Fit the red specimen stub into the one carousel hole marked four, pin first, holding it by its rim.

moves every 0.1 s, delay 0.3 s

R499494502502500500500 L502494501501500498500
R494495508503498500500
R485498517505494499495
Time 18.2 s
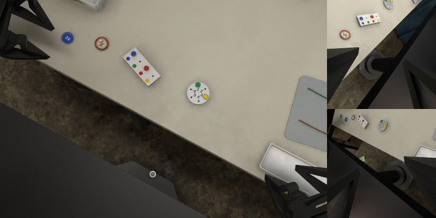C579 R548667252452577543588541523066 L447672309560577479502472404066

R473502529508489498500
R463504539510484497494
R457507545511482497500
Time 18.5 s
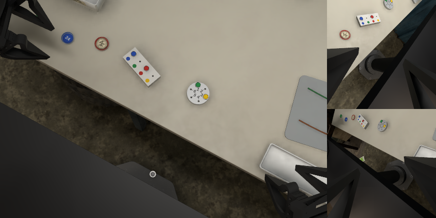C579 R548667253452577543588541524066 L447672309560577479502472404066

R454509548511481496497
R453510550511481496500
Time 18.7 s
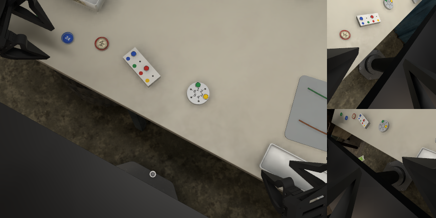C579 R544669256451576542587539531058 L447672309560577479502472404066

R453510550511481496497
R453511550511481496500
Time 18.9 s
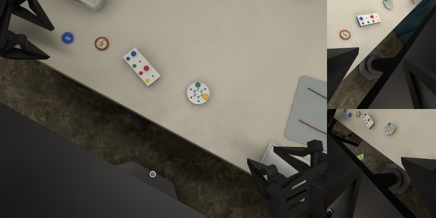C579 R536672264448576540583534544055 L447672309560577479502472404066

R454511548511481497497
R454513547511481496500
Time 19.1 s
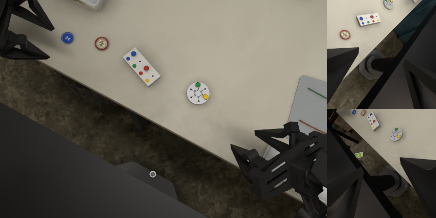C579 R529675271446575537579529554052 L447672309560577479502472404066

R454514546511480496497
R453516546511480496500
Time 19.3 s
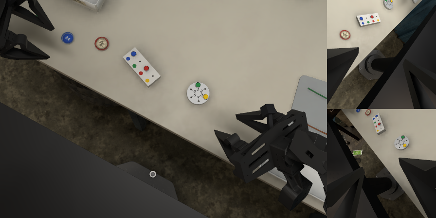C579 R523678278444575535573525564049 L447672309560577479502472404066

R453518546511480496497
R454519545511480496500
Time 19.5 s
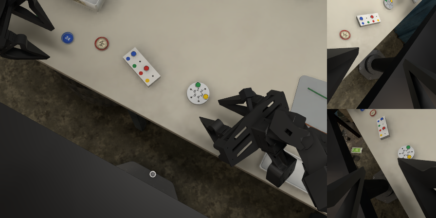C579 R516682285442575533567520572046 L447672309560577479502472404066

R454520544511480496500
R457519541510481496500
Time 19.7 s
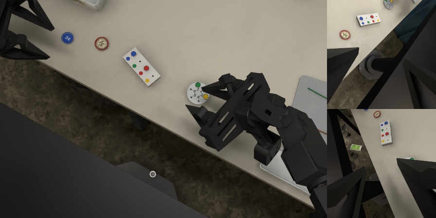C579 R511685290441575530561516578043 L447672309560577479502472404066

R461517537510482497497
R467513530509485498500
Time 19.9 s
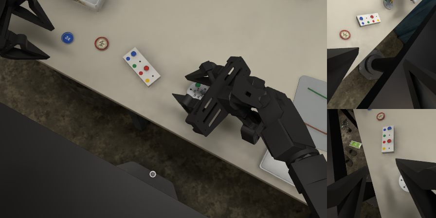C579 R504690296440575528552511584043 L447672309560577479502472404066

R474508524508488498500
R481502517506492499500
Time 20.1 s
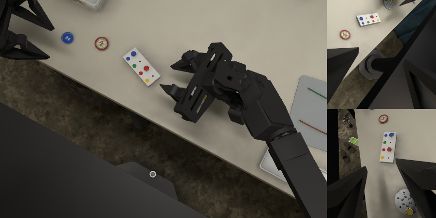C579 R498695302440576524544506590040 L447672309560577479502472404066

R487495511505495500500
hold
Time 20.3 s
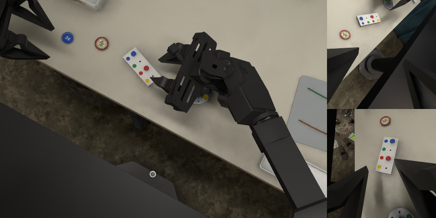C579 R494699307439576522537502593040 L447672309560577479502472404066

hold
R495487504503499501496
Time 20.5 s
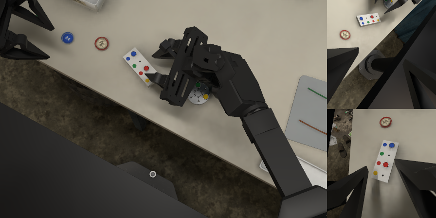C579 R491702309439577521533500595040 L447672309560577479502472404066

R494490505503500501500
R492493507503501501492
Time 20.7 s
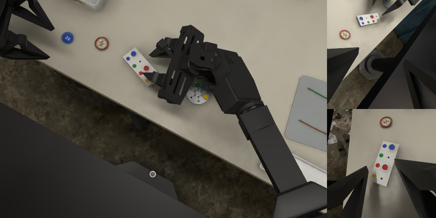C579 R491702309439577521532500595040 L447672309560577479502472404066

R490498508
R488501509503501501495
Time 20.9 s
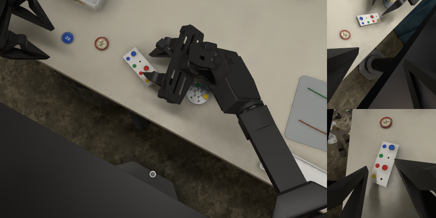C579 R491702309439577520532500595036 L447672309560577479502472404066

R489501508
R490500507
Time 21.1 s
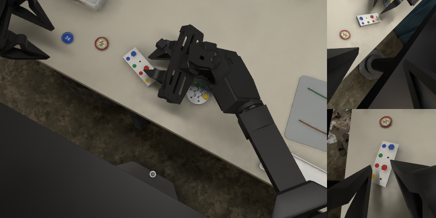C579 R491704310439577521533500594028 L447672309560577479502472404066

R493500504
R494500502502500501500
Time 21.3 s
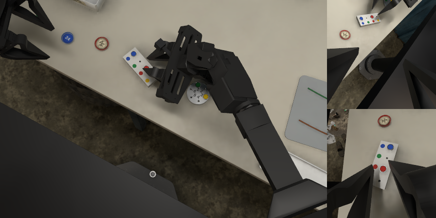C579 R490706310440577521533500594023 L447672309560577479502472404066

R495497501
R495496500501499501497
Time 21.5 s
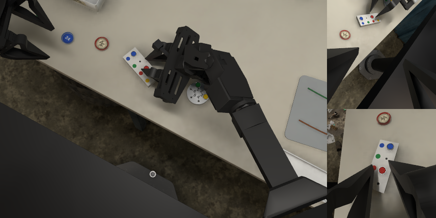C579 R489708311440577521533500594023 L447672309560577479502472404066

hold
hold
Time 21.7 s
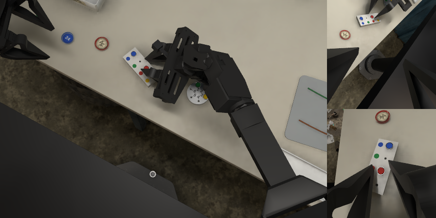C579 R489709311440577522534499594023 L447672309560577479502472404066

hold
R495490501
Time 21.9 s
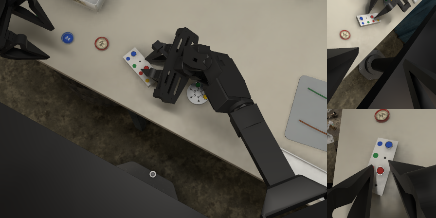C579 R489710311440577522533500594020 L447672309560577479502472404066

hold
hold
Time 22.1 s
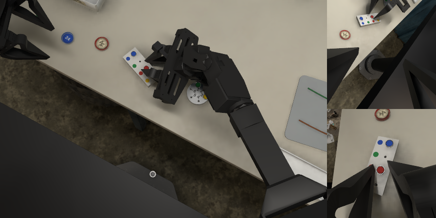C579 R489710311440577521533500594020 L447672309560577479502472404066

R495492500
R495494500501500501500
hold
R495494499
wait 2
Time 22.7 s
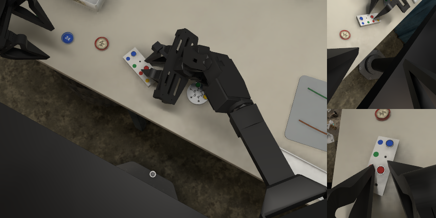C579 R489711311440577521533500594020 L447672309560577479502472404066

R495492500501499501497
hold
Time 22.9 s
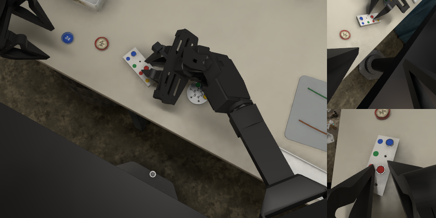C579 R489711311440577521533500594020 L447672309560577479502472404066

R495492500501499501497
hold
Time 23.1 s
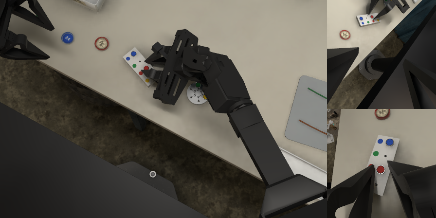C579 R489711311440577521533500594017 L447672309560577479502472404066

R496492500502499500497
hold
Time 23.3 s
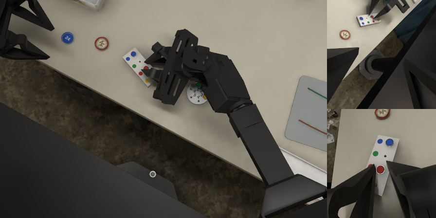C579 R489711310440577521533501594016 L447672309560577479502472404066

R496492501502499500497
hold
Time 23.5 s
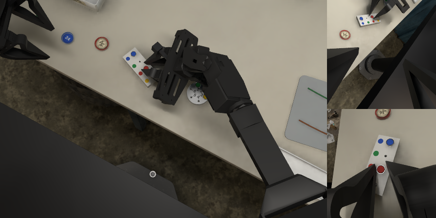C579 R489711310440577521533501594013 L447672309560577479502472404066

R496489501502500501497
R496473504503500501500
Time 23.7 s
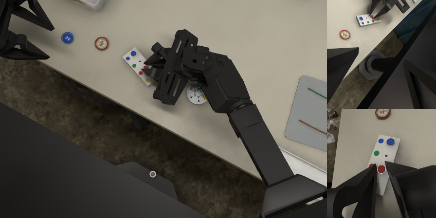C579 R489711310440577521533500594012 L447672309560577479502472404066

R498457506505500502500
R507451501
R517448497506499503500
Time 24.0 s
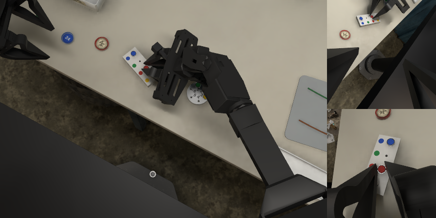C579 R489711310440577521533501594012 L447672309560577479502472404066

R528455491506499503500
R537468488505499502500
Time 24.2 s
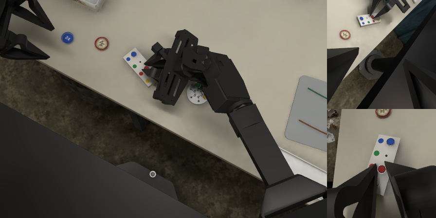C579 R489707309440578520533500595012 L447672309560577479502472404066

R539476487
R537478486504499502500
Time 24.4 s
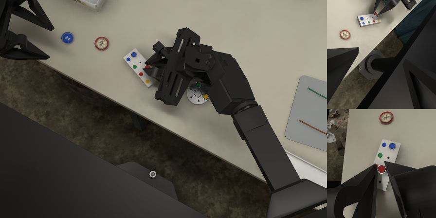C579 R492704308439577520531500595012 L447672309560577479502472404066

R532479486
R528479487504499502500
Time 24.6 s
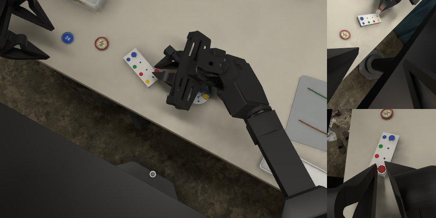C579 R500704304440577520530499595012 L447672309560577479502472404066

R523479489
R518479492504500501500
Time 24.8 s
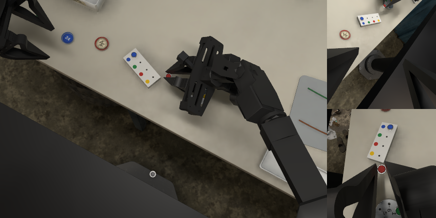C579 R504704302439577519529499596012 L447672309560577479502472404066

R512480497
hold
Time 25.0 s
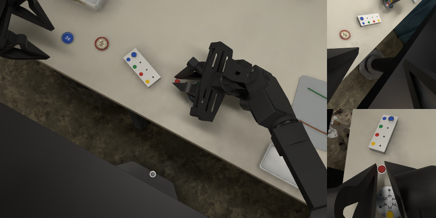C579 R508704300439577519528499596012 L447672309560577479502472404066

R503480503504500502500
R501480504
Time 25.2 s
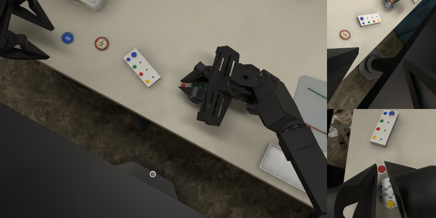C579 R510704298439577519528499596012 L447672309560577479502472404066

hold
R502479504
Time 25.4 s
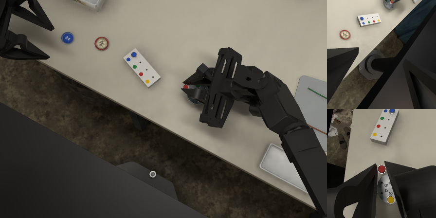C579 R510704298439577518528499596012 L447672309560577479502472404066

R505479502504500501500
R509479498
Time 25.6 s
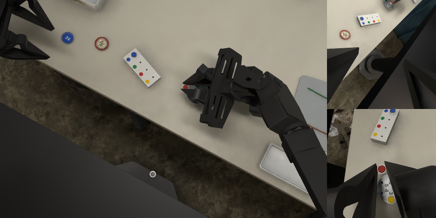C579 R510704298439577518528499596012 L447672309560577479502472404066

R515481495505499500500
R519485493505499500500
R520489493505499500500
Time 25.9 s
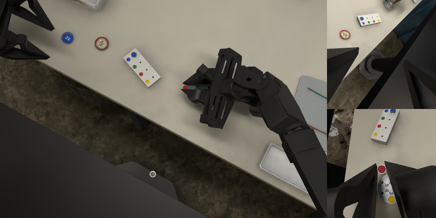C579 R510704297439577518528499596012 L447672309560577479502472404066

R517494495504499500500
R512500497503499500500
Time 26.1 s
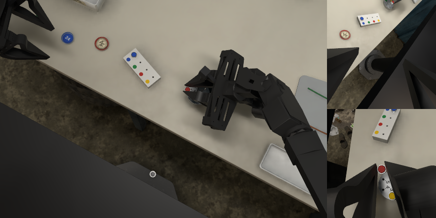C579 R513704295439577518526498597012 L447672309560577479502472404066

R507504499502499500500
R504502501
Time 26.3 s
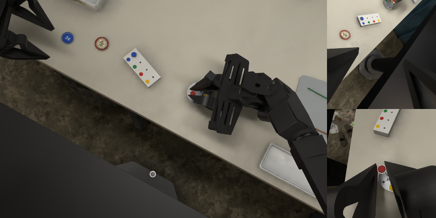C579 R516705293440578518525498597012 L447672309560577479502472404066

hold
R502498503
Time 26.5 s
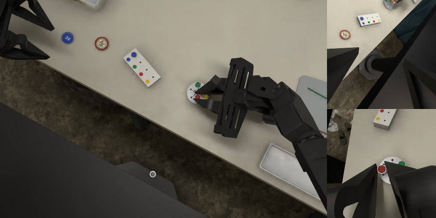C579 R517707293440578517524497597012 L447672309560577479502472404066

R502496503501501501500
hold
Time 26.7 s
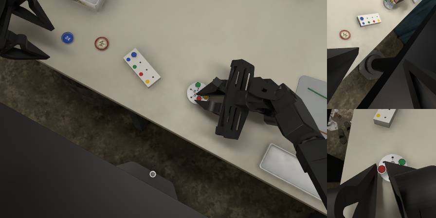C579 R517707292440578517523497597012 L447672309560577479502472404066

hold
R500496504
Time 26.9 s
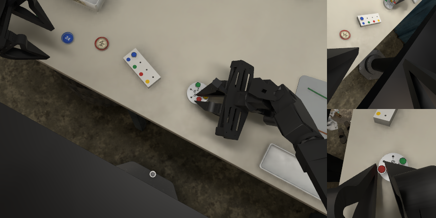C579 R518708292440578517523497597012 L447672309560577479502472404066

R499497505
hold
hold
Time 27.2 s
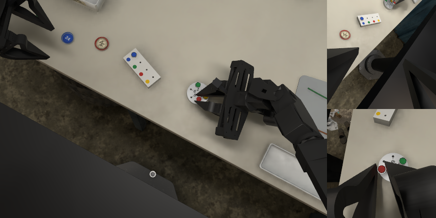C579 R517708292440578517524497597012 L447672309560577479502472404066

R498492506
hold
